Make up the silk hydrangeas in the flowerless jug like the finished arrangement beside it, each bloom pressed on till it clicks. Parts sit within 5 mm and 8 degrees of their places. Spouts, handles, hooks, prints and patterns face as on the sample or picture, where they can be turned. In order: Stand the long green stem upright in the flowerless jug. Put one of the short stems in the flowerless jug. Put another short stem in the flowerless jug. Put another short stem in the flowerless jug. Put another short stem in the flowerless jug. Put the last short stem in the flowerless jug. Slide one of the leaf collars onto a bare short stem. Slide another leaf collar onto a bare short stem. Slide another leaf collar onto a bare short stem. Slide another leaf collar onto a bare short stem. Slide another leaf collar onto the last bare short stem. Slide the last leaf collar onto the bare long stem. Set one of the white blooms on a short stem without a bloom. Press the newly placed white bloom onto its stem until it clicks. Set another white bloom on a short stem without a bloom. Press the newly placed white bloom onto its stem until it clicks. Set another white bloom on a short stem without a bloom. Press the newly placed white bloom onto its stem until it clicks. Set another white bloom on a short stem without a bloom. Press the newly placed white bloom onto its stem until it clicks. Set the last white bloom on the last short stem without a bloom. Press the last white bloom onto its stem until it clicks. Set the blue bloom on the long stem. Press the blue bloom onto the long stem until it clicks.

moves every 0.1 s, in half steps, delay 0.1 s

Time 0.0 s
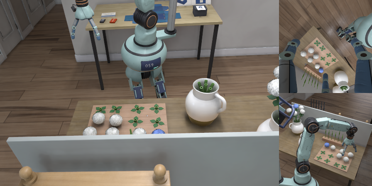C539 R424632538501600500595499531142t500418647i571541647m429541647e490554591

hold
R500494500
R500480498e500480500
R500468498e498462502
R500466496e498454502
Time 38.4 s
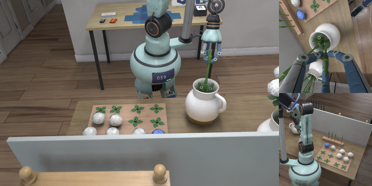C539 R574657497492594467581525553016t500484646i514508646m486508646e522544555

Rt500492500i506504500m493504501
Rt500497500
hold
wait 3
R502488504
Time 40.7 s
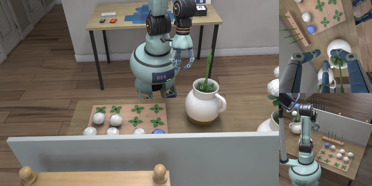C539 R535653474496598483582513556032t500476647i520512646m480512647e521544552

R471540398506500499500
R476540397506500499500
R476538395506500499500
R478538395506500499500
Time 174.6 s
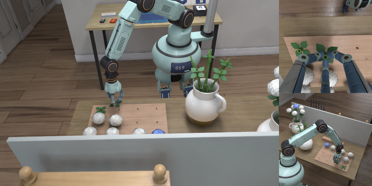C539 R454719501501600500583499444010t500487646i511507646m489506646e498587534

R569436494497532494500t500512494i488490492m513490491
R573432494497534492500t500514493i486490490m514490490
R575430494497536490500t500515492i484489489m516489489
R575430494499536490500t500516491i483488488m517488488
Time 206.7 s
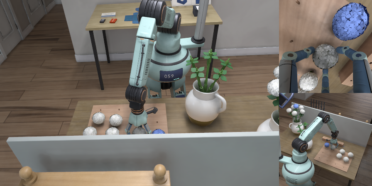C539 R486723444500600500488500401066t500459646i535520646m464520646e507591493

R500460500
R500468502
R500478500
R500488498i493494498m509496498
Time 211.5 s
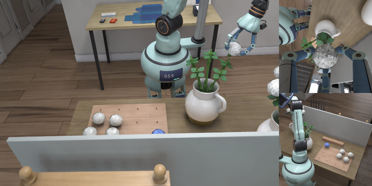C539 R596632481462592496489492401066t500459646i535520647m465520646e557552539

R507508505500500502500
R506508505
R507508505
R506508505
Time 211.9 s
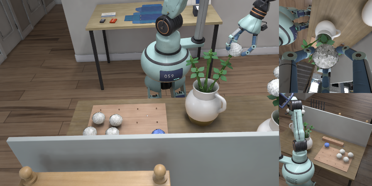C539 R597634482461592496489491401066t500459646i535520647m465520646e558552539

R504508504500500502500
R500508502
R498510502
R496510500
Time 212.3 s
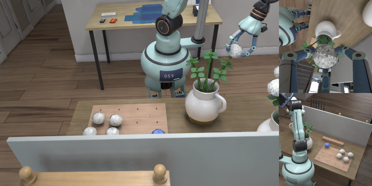C539 R598636483460592496490491401066t500459646i535520647m465520646e559553538

R496510500
R496510500
R496508500
R498504500
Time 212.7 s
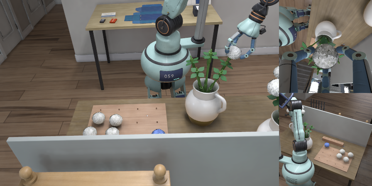C539 R597638483460592496490491401066t500459646i535520647m465520646e559553538

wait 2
R500500500t500503500i496497499m504498499
Rt500501500i499500500m501500500
Rt500498500i502501500m498501500
Rt500496500i504502500m496502500
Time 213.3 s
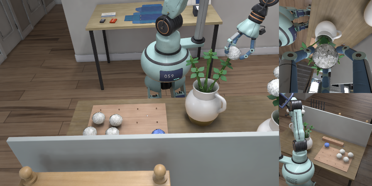C539 R597638483460592496490491401067t500458646i536520647m464521646e559553538

Rt500494500i506503500m495503500
Rt500495500i505503500
Ri503502500
hold
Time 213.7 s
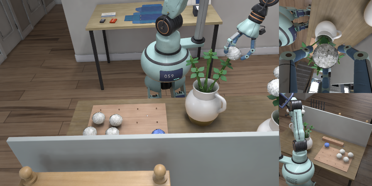C539 R597638483460592496490491401079t500452646i542523647m459524646e559553538

R502498500t500501500i499500500m501500500
R504490500
R504490500t500512500i490494500m510494500
Rt500512500i490494500m510494500
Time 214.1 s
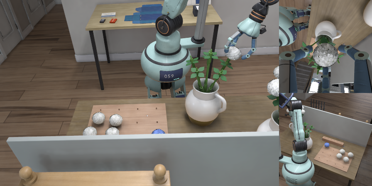C539 R597636483460592496490491401075t500455646i540523647m461523646e559553538

Rt500501500i498499500m501499500
R500500500t500510498i486492497m513492497
Rt500524492i470483487m530483487
Rt500538484i456475473m544475473
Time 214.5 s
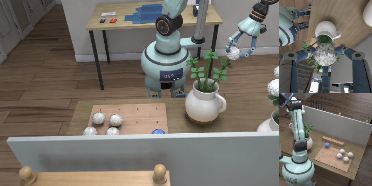C539 R597636483460592496490491401058t500463646i532518646m468518646e559553538

Rt500537482i456475471m544475471
R500500500t500534484i459477474m541476474
R498504500t500531487i462478478m538478478
R496510500t500528489i464478480m536479480
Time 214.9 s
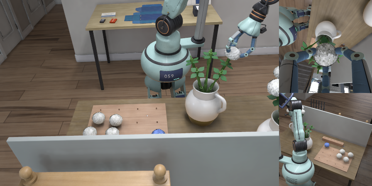C539 R597636483460592496490491401056t500465645i531519646m469518646e559553538

R494514499t500527489i465479481m535479481
R490520499
R488526499i466479481
R486530498
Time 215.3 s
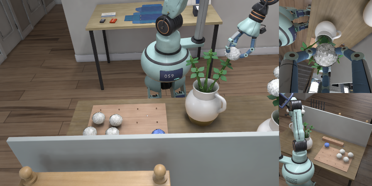C539 R597637483461592495490491401057t500464645i531519646m468518645e558552538

R486532496t500529489i464479481m536479481
R486532496t500532486i461477477m540477477
R488526497t500534485i459475474m543475474
R492518497t500535484i458474473m543475473
R494508497
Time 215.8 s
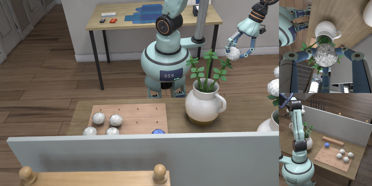C539 R597637483461592495490491401057t500465645i531519645m468519645e558553538

R498500498500500500500
R500498498
hold
hold
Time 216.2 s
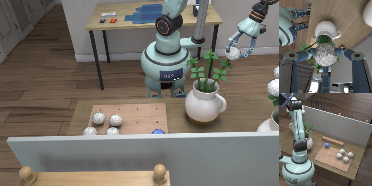C539 R597637483460592496490491401056t500465645i531519645m468518645e558553538

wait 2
Rt500518494i477486490m524486490
Rt500501500i499500500m501500500
Rt500498500i502501500m498501500
Rt500496500i503502500m497502500
Rt500493500i506503500m494503500
Rt500491501i507503501m494504501
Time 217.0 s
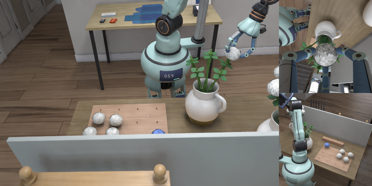C539 R597637483461592496490491401065t500460645i534521646m465520646e558553538

Rt500494501m495503501
Rt500497501i503501501m498501501
Ri501500500
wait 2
R506488501
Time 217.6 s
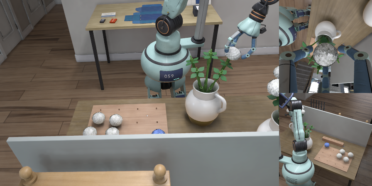C539 R597637483461592496490491401076t500454646i540523647m460523647e558552538

R512472501
R512454499
R500446496500500498500
R462454482500500496500
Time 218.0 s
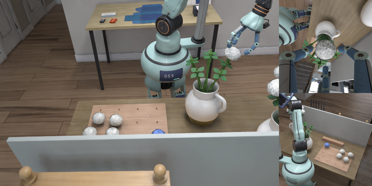C539 R599628483461592495490491401076t500454646i540523646m460523647e558552540

R421470469501500494500t500499500i501500500m499501500
R398478462501500494500
R393482464501500494500
R393488464501500494500
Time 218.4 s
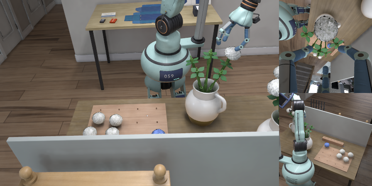C539 R579622475466594496489492401077t500453646i540523646m460524647e547548544

R395498468501500494500t500499500i501501500m499500500
R394512472501500494500
R392524478501500494500i501501500
R395540486499500494500
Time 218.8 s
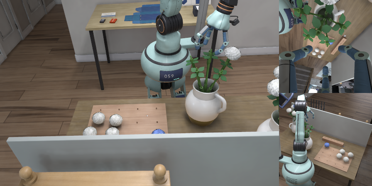C539 R556624469472596497489494401079t500453646i541524646m459523647e539546548

R402552493499500494500t500499500i501501500m499501500
R408562498501500494500
R413568500501500494500m499501500
R415572502501500494500i501500500
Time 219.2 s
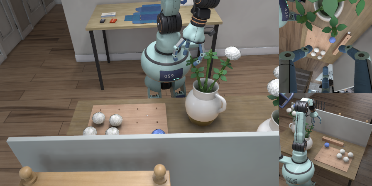C539 R536637468477597498488495401080t500452646i542524646m458524647e536546549

R415572504501500494500t500499500m499501500
R417570503501500494500i501500500
R415572502499500494500
R417572503499500494500
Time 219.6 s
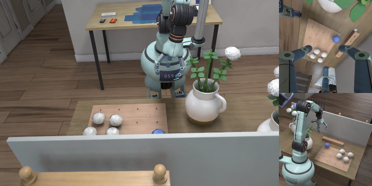C539 R518653468483598498488496401082t500451646i542524646m458525647e533547543

R415572504500500496500t500499500i501501500m499500500
R413572504500500496500
R415572504501500494500t500499500i501501500
R415572502501500494500
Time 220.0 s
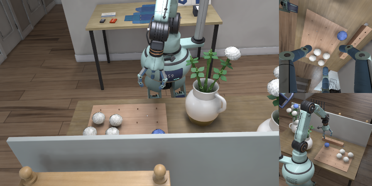C539 R499669469487599499488497401083t500450646i543525646m457525647e527551533

R415572502501500494500t500499500i501501500m499501500
R413572502501500494500
R415572504501500494500t500499500m499501500
R417572505499500494500i501500500
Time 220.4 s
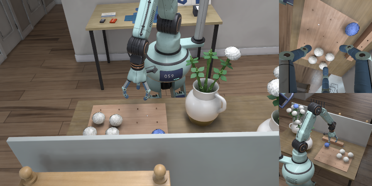C539 R481685469493600500488499401085t500450646i543526646m457525647e514559521

R415572504499500494500t500499500m499501500
R415572504500500496500i501500500
R417574503500500496500m499500500
R427570502500500496500
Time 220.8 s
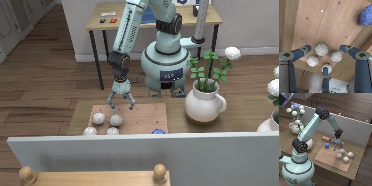C539 R462701470498600500488500401086t500449646i544525646m456526647e499571512

R439566503500500496500
R464552502
R488534501
R500516500
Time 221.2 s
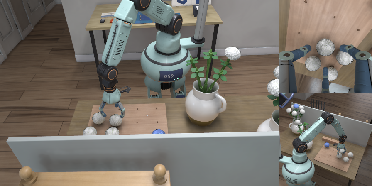C539 R454713470500600500487500401086t500449646i544525646m456525647e490581508

hold
hold
hold
R500506500
R500514500t500501500i499499500m501500500
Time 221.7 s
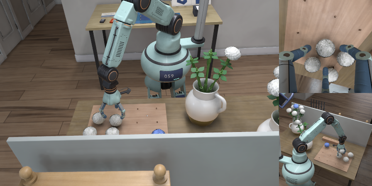C539 R454713470500600500488500401086t500449646i544525646m456525647e490582508

R500526500t500505500i494497500m506497500
R502536500t500504500i497498500m503498500
R502540500t500504500i496498500m504497500
R500538500t500500501i499500500m501500500
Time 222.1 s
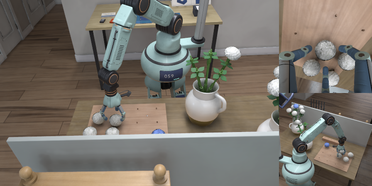C539 R454720470500600500487500401079t500452646i541524646m459524647e488586505

R500530500t500501500m501500500
R500518500
R500508500
hold
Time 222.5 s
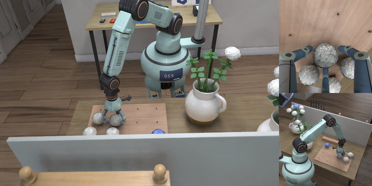C539 R454725470500600500488500401077t500454646i540524646m460523647e487590504

hold
Rt500505500i496497500m504497500
hold
Ri496497500m504497500
Rt500505500i496498500m504497500
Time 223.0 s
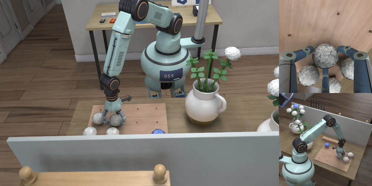C539 R454725470500600500488500401070t500458646i537521646m463521647e487590504

Rt500500501i500500501m505498500
Rt500503499i496498499m504498499
Rt500506499i491495498m508496498
Rt500507498i490494498m508495498
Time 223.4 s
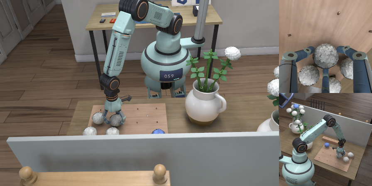C539 R454725470500600500487500401067t500459646i536521646m465521647e487590504

Ri491495498
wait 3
R500498500
R500492500
R500482500
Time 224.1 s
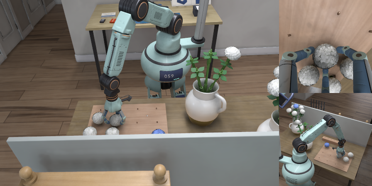C539 R454725470500600500488500401066t500459646i536520646m465520646e487589504

R500470500
R500464500
R500462500
R500466500
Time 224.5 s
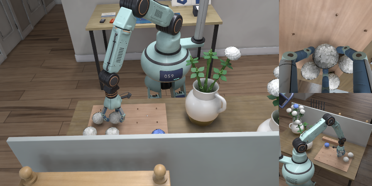C539 R454719470499600500487500401066t500459646i536520646m465520646e489584506

R500476500
R500490500
R500496500
hold
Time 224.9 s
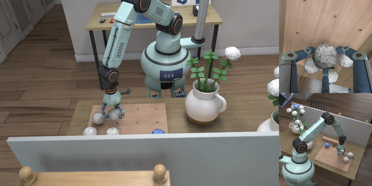C539 R454714470500600500487500401066t500459646i536520646m465520646e490582508

hold
hold
R508492497
R523482493502500500500
R542466489504502500500
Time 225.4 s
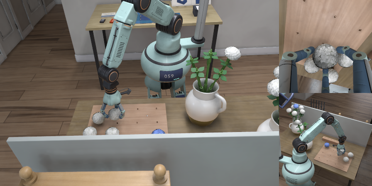C539 R455713470500600500488500401066t500459646i536520646m465520646e492580508

R560452483506506501500
R573442478506506503500
R579436477506506503500
R581434477508506503500
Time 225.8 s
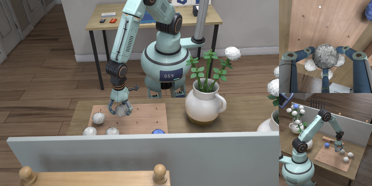C539 R469702466498600504484504401066t500459646i536520646m465520646e504572510

R581434477508506503500
R581434477508506501500
R583434475508506501500
R583434475506506503500
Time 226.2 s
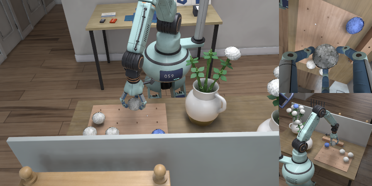C539 R487687462496599510479509403066t500459646i536520646m465520646e516564513

R581434477506506503500
R581432475508506503500
R581434475508506503500
R581436477508508503500
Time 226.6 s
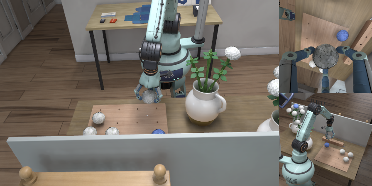C539 R505673457493599515475513404066t500459646i536520646m465520646e526560517

R581434477506508503500
R579436477506506503500i492495498m507494498
R581434475508506503500
R583434475508506503500
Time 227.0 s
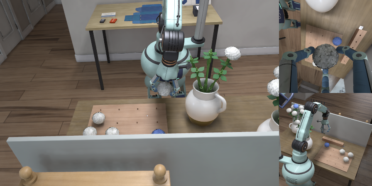C539 R522658452491598520469516406066t500459646i536520646m464520646e533560517

R581436477506506503500
R583436477506506503500
R585438481508506503500
R588444490508506503500
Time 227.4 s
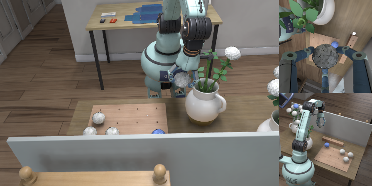C539 R540644447489596525464520409066t500459646i535520646m464519646e539562514

R591450498507506505500
R597458511507506505500
R598468521506506503500i493495499m508496499
R594474527506506503500
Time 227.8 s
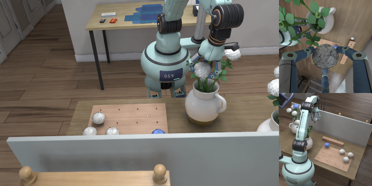C539 R561633448487594530460523411066t500459646i535520646m464519646e548565513

R579480527506506503500
R552494522504504502500
R524508515502502500500
R507510507
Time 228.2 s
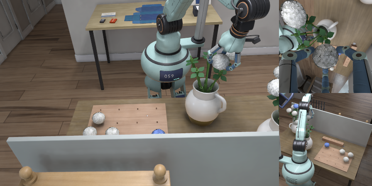C539 R575630454485593533456524413066t500459646i536520646m465520647e552565513

hold
R498502500
hold
R500500500
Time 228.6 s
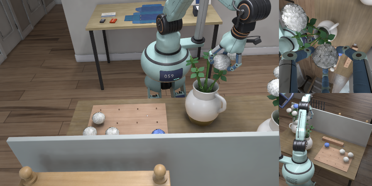C539 R575631454486593534456525414066t500459646i536520646m465520647e552565513

R502500500
R504502500
R508504501
R510504501
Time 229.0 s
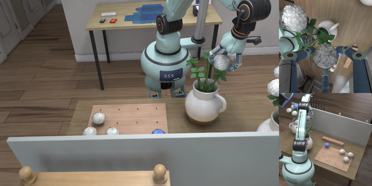C539 R576632454486593534456525414066t500459646i536520646m465520647e553565513

R510504501
R510504501502500500500
R510506501
R510506501
